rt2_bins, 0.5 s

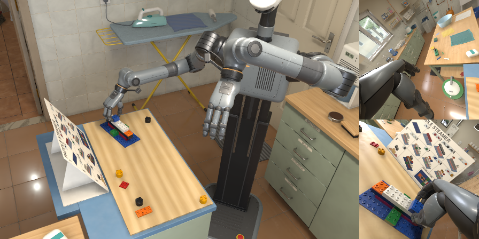R 201 -634 93, 1 0 -100, 91 -41 1, 32, tips 16 21 123, 26 69 124, 6 69 124, -14 43 56. L 592 -45 538, 0 0 -100, -100 0 0, 96, tips 17 13 122, 29 -106 123, 6 -107 125, -18 -107 121. Camera 1415 114 1191, -75 -25 -62, -35 94 5

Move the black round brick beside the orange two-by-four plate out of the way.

0 135 134 150 128 128 128 116 129 122 128 129 136 128 128 136 128 128 126 135 128 128 128 128 128 128 0 128 128 128 128 128 128 128 128 128 128 128 128
